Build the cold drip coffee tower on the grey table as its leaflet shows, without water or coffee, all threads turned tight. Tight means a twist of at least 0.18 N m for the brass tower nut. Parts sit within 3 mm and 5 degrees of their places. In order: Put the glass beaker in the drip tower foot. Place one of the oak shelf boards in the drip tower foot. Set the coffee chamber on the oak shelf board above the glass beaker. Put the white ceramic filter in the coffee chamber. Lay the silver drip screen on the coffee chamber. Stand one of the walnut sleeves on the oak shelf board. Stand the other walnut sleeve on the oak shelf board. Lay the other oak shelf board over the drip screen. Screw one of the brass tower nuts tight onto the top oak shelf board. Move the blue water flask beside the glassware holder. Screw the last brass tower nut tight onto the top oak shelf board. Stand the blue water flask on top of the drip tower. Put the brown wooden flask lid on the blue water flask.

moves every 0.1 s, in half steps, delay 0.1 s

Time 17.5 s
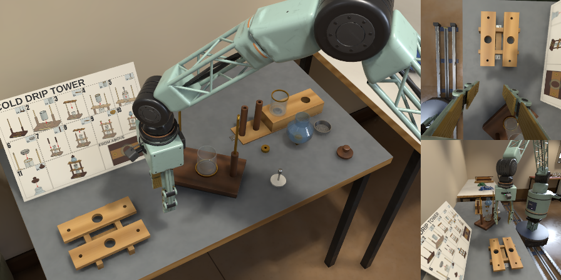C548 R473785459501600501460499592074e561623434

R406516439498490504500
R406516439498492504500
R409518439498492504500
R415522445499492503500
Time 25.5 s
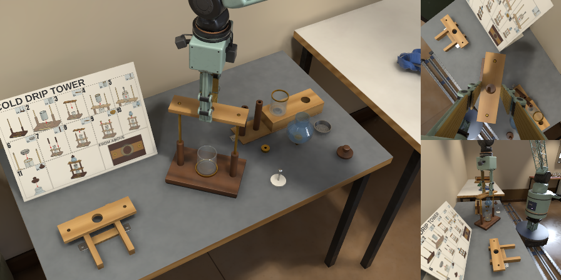C548 R505745504500600500524500597057e593603450

hold
hold
R502500499
hold
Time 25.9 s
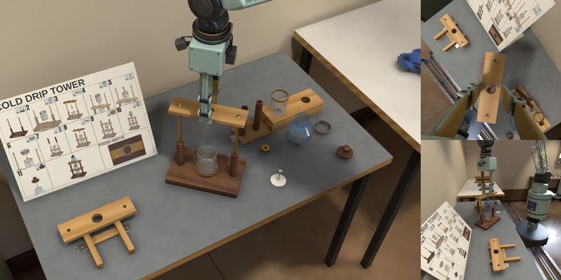C548 R505746504500600500524500597057e592603450

hold
R500512500
R500526500
R498546501
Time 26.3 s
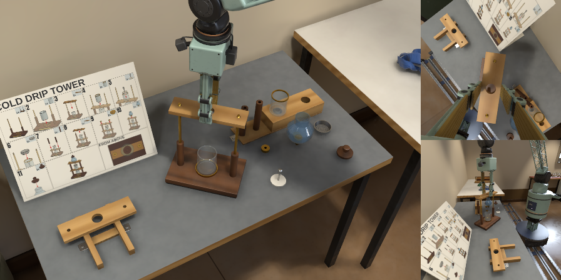C548 R505747504500600500524500597057e592604451

R500556500
R500564500500500500500
R500560500
R500562500
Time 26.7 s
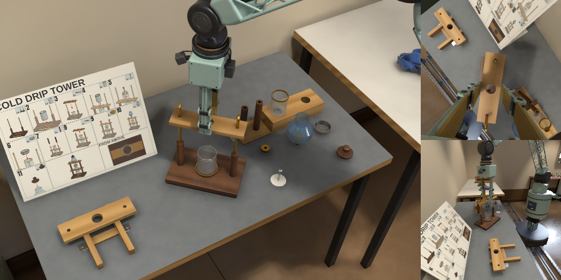C548 R505758504501600500524500597057e588608453

R500562500
R500560500
R500556500
R500544500
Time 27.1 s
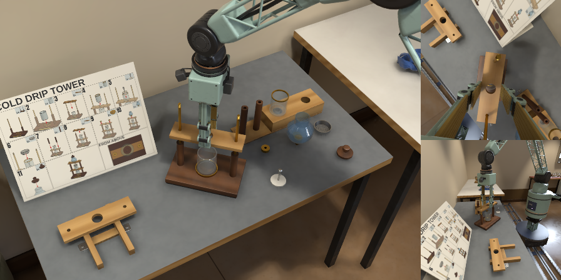C548 R505772504501600500524500597057e582613457

R500532500
R500522500
R500514500
hold
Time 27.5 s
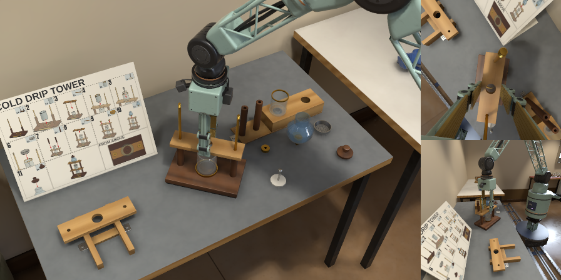C548 R504780504500600500524500597057e579616459

hold
hold
R500500500500500500514
hold
hold
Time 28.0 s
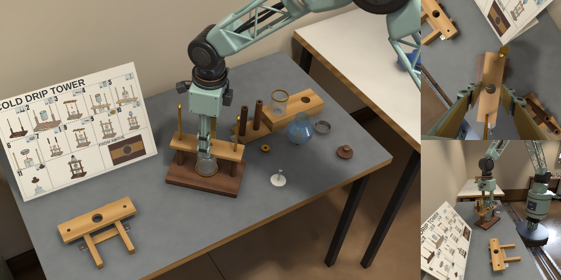C548 R504781504500600500524500597057e579617459

hold
hold
R502488499
R503474501500500500505
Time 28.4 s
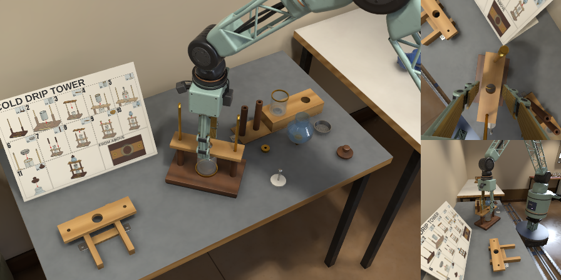C548 R505781504500600500524500597071e579617459

R508456509
R517446520
R539456539
R558478558
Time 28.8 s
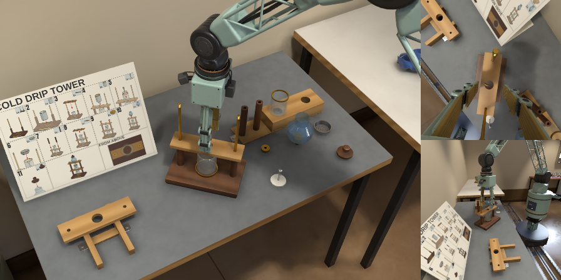C548 R506772506500600500524500597076e584612458

R571496571
R575500573
R574500576
R574500576
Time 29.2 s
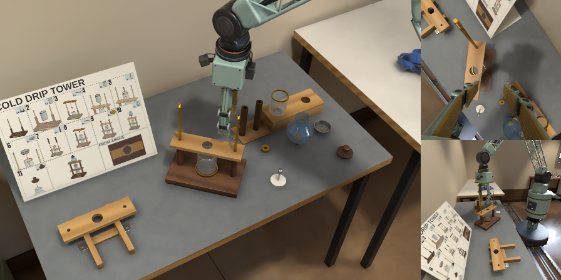C548 R521769520499600500524501597076e593609464

R576500575501502497500
R576500575
R575502573
R575502573
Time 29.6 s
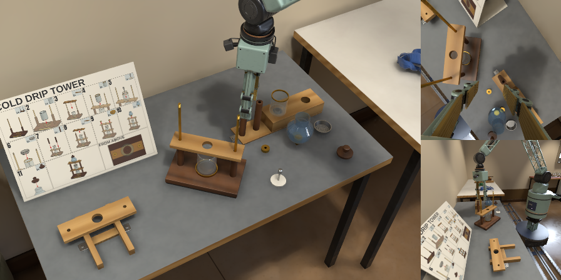C548 R537769536499600499525501597076e601609474

R574502576
R573502574
R570508569
R560514561504502500500
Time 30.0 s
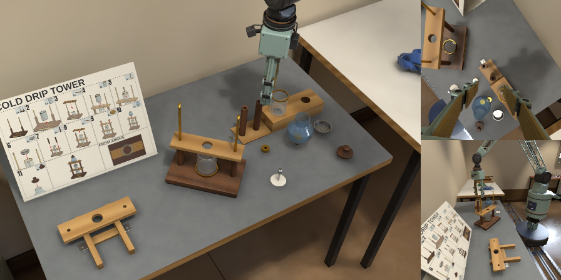C548 R553770552500600498525502597076e610610483

R542530544
R524540523503500498500
R506536510
R502522503
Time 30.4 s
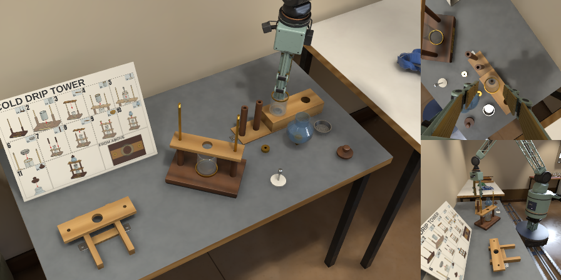C548 R563776562499600499525501597076e614613490

R500510500
hold
hold
hold
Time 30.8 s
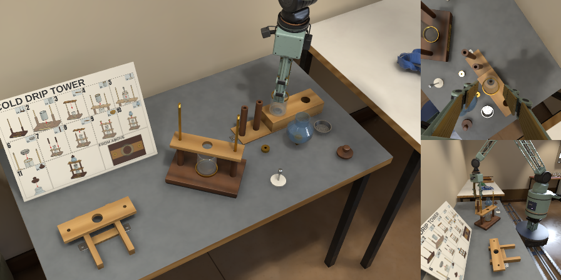C548 R563779563500600500525500597076e613614491

R500512500
R500524500
R500536500
R500538500
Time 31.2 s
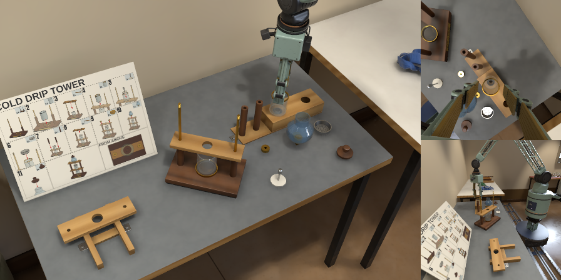C548 R563781563500600500525500597076e612616492

R500532500
R500522500
R500510500
hold
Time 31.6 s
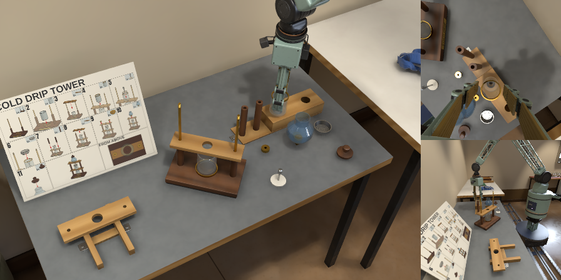C548 R563788563500600500525500597076e610619495

hold
R500498500500500500460
R500500500500500500460
R500500500500500500460
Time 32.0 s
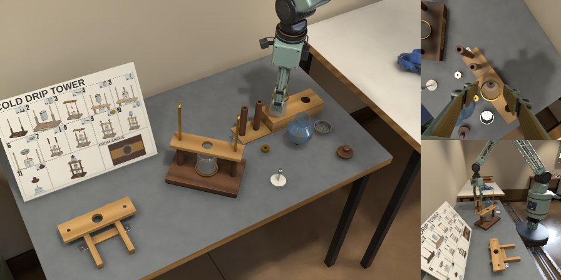C548 R563788563500600500525500597072e610619495

R500500500500500500460
R500500500500500500460
R500500500500500500490
R500500500500500500490
R500500500500500500490
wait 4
R500488500
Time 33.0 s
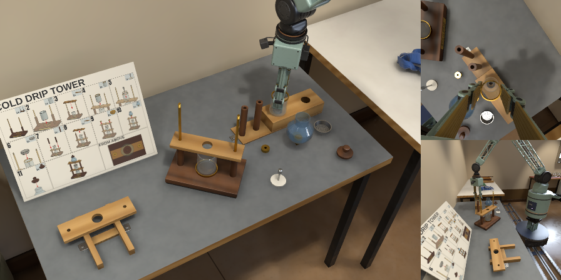C548 R563788563500600500525500597055e610619495

R500470500
R499440498
R494418494500498500500
R485404484499494498500
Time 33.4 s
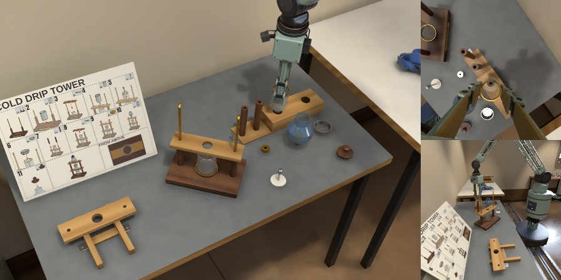C548 R563780562500600501525500597055e612616492

R473404472499488498500
R455418455499480498500
R440432443497474499500
R431454433497468499500
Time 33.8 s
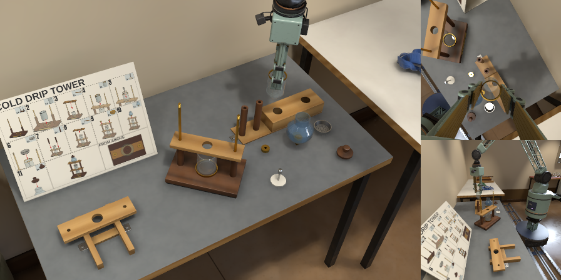C548 R555760555500600501514499599055e614606481

R427468426497466499500
R422478422498466501500
R423482424498466501500
R423480424497466502500
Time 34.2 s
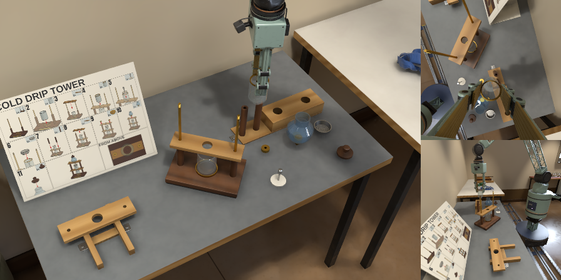C548 R539753539501600501489499599055e608603470

R423480424497466502500
R423480424497464502500
R423482424499464503500
R423484424499466503500
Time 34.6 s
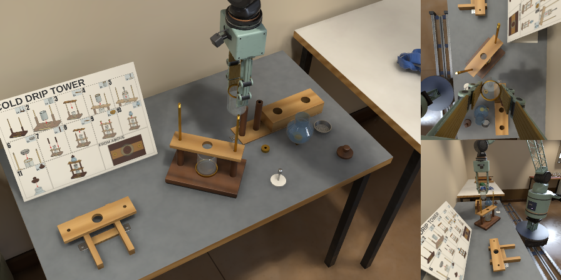C548 R523749522501600501463500593055e601602461

R427490426497468502500
R436510437497472502500
R450532451497478502500
R468548468498486504500
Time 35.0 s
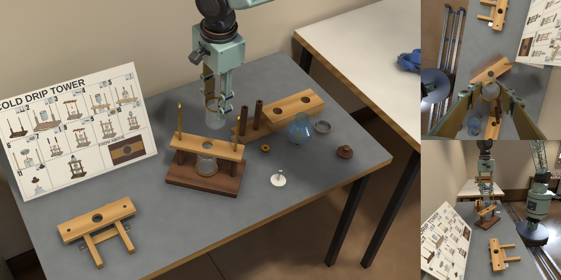C548 R508749507501600501443500582055e594603453

R483552485499492503500
R495542496
R499526498498500501500
R500512500
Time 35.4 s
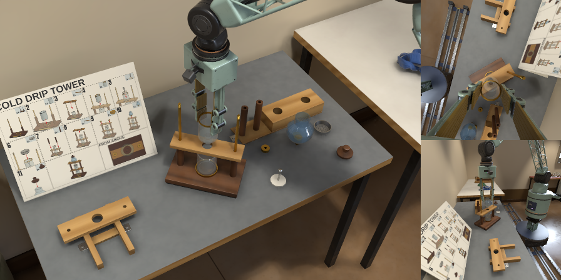C548 R505759504500600500439500579055e588607453

hold
hold
hold
R500504500
R501508502
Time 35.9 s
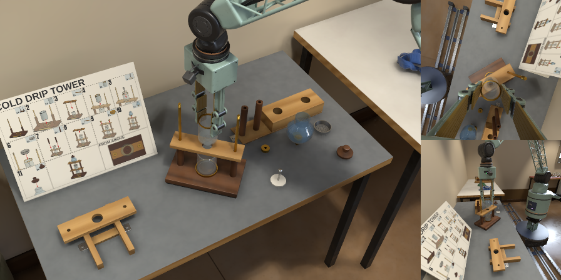C548 R505760504500600500439500579055e588608454

R501510502
R500508500
R500508500
R500510500
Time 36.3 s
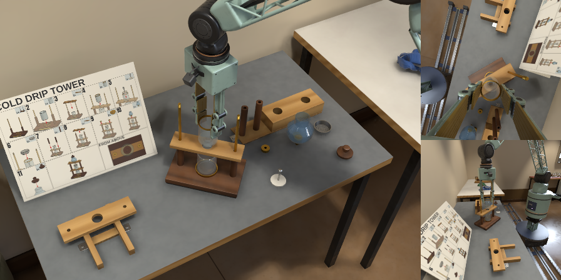C548 R505762504500600500439500579055e587609454

R500510500
R500510500
R500510500
R500510500
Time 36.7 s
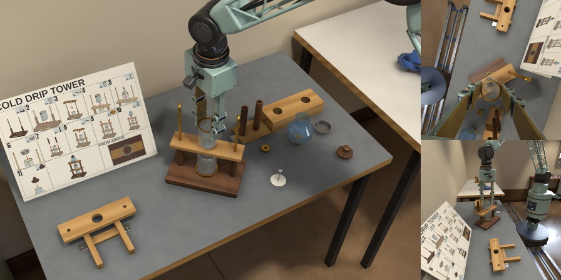C548 R505764504500600500439500579055e586610455

R500510500
R500510500
R500510500
R500508500
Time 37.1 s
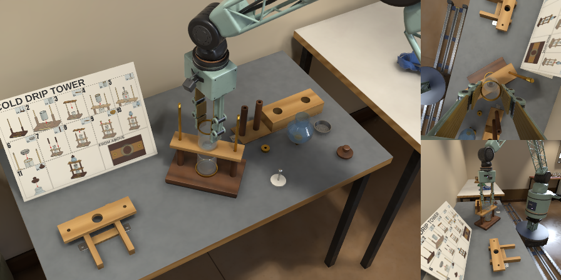C548 R505766504500600500439500579055e585610455

R500504500
hold
hold
R500500500500500500514
hold
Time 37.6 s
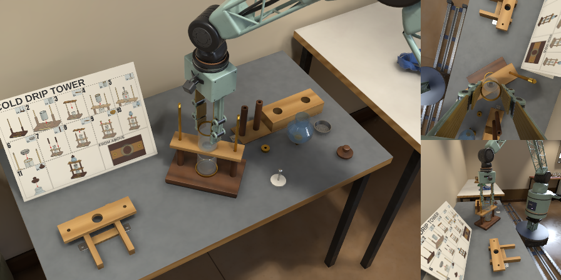C548 R505767504500600500439500579055e585611456

hold
hold
hold
hold
R500494500
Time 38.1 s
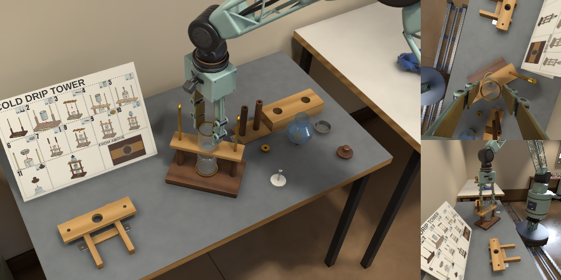C548 R505767504500600500439500579069e585611456

R500482500
R502460499
R502434499
R504414507498498501462
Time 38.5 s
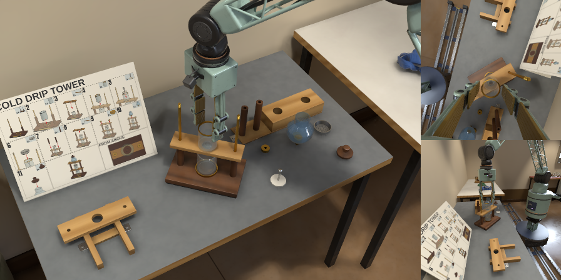C548 R505761504500600500439500579069e586609455

R512406519498496504500
R524428534494492506500
R538458552489486509500
R546498565487482513500
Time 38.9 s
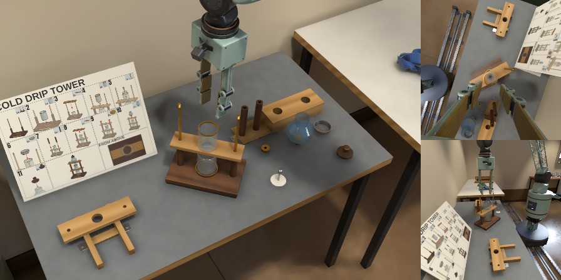C548 R508744509496600498435499576049e596602453

R557530568484478515500
R565548553480476517500
R565554532480474517500
R565550509480474517500
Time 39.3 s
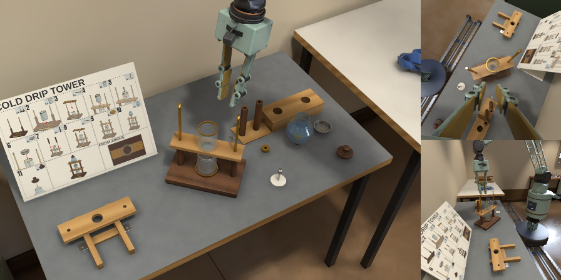C548 R521751522486598483423500564031e604604466

R564554492478474514500
R564556481477474512500
R563552469477474512500
R562552460476474511500
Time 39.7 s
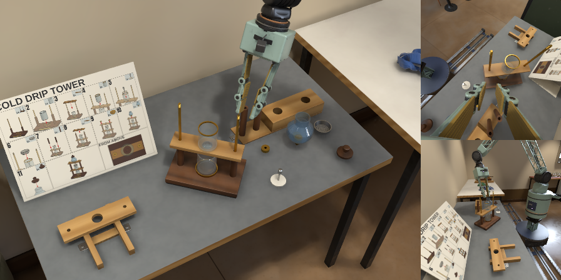C548 R535762519480591465412499548031e609608478

R561554454475472509500
R560554450474472507500
R560554450473472506500
R561556451474474504500
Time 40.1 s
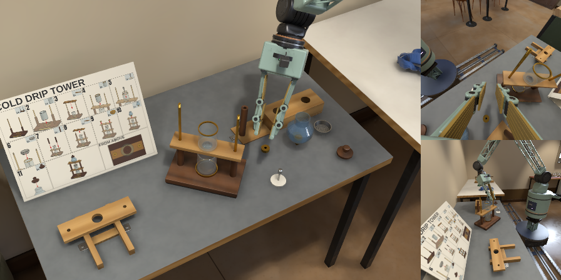C548 R548773509482582445405499530031e610615490

R555560456476476503500
R543558463481480500500
R528558477487486499500
R514548489494492499500
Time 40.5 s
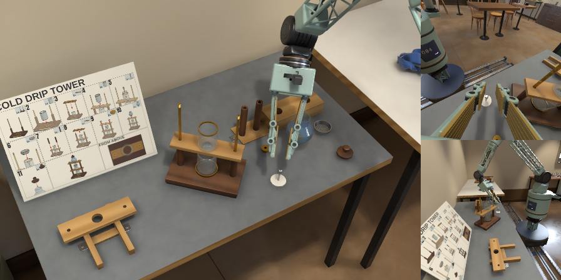C548 R558786501489572431401499515031e607627502

R504534495
R501516497
hold
hold
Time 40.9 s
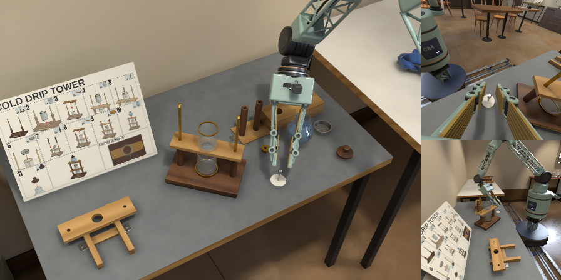C548 R560792500491571430401500513031e604633506

hold
R500508500
R500516500
R500524500
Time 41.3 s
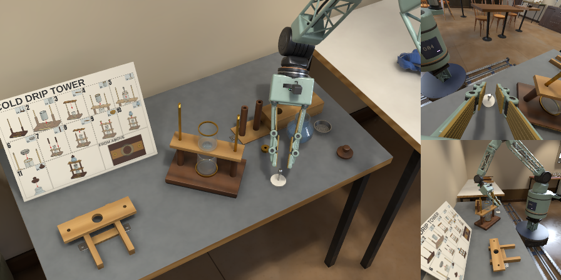C548 R560793500491571430401500513031e603633506

R500526500
R500522500500500500500
R500514500
hold
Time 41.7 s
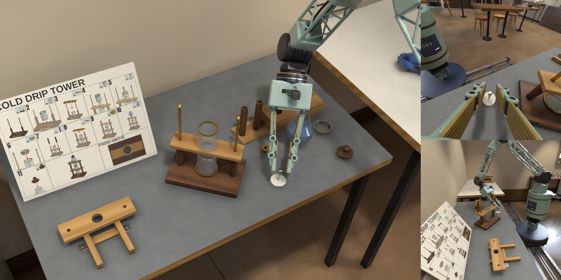C548 R560798500491571430401500513031e602637508

hold
R500500500500500500469
hold
hold
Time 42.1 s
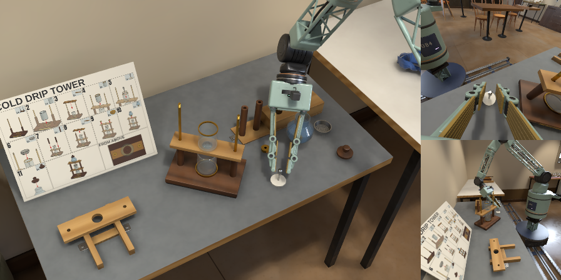C548 R559799500491571430401500513030e602638508

hold
hold
hold
hold
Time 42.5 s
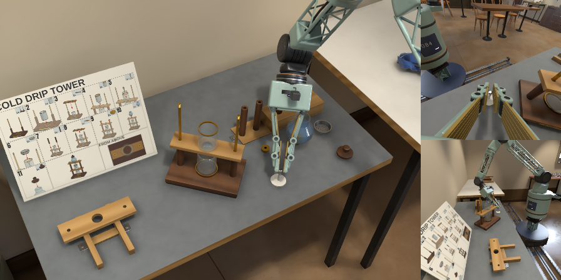C548 R560799500491571430401500513011e602638509

hold
R500490500
R500474500
R495450503
R485430507
R469418515
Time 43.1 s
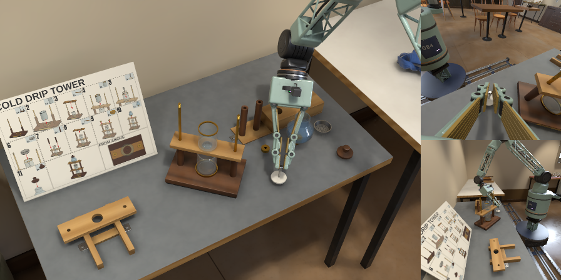C548 R559793500491571430401500513011e603634506

R455416522
R445418526
R441420526
R442420528
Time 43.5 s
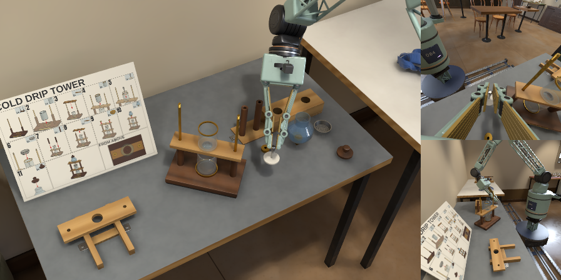C548 R550775504492572431401500512011e604626499

R440420529
R439422527
R436426522
R430428516
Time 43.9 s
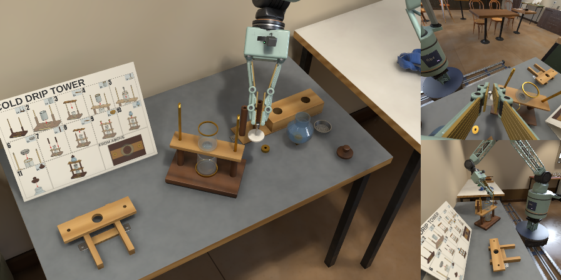C548 R538757510492572431401501512011e602624495

R424434511
R416444499
R411458488
R418476476
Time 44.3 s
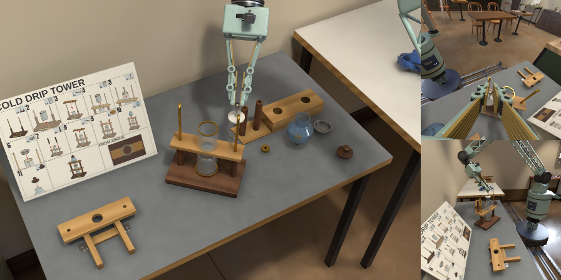C548 R522743512492572431401501512011e596626492

R428494470
R448512471
R465524479
R484526489
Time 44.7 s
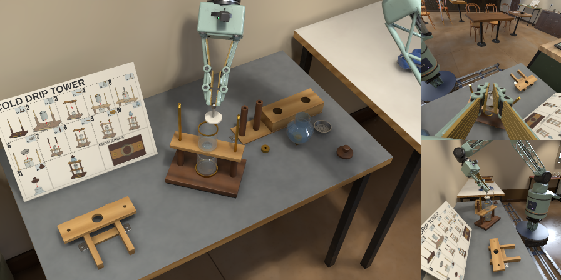C548 R507740507492571430401501512011e588630489

R493522497
hold
hold
hold
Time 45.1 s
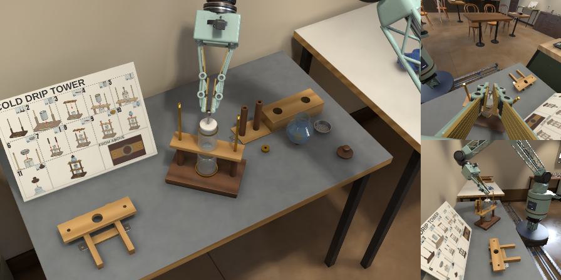C548 R505745506491570429401500513011e587632490

R500502500
R499506503
R499508503
R499510503
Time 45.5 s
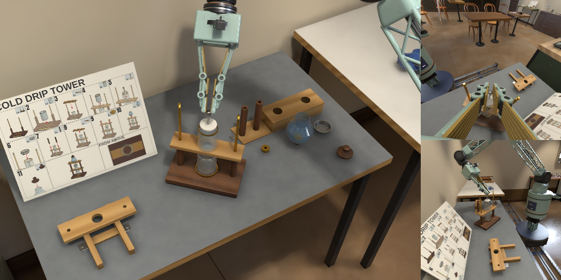C548 R505745506491571430401500513011e586632490

R500510500
R500510500
R500510500
R498510501
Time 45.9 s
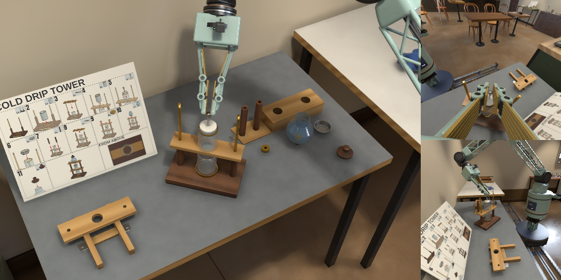C548 R505747506491570430401500513011e586633491

R500510500
R500510500
hold
hold
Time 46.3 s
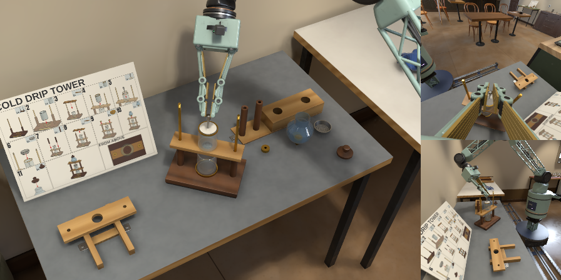C548 R505749506491570430401500513011e585634491

hold
R500512500
R500528500
R500544500
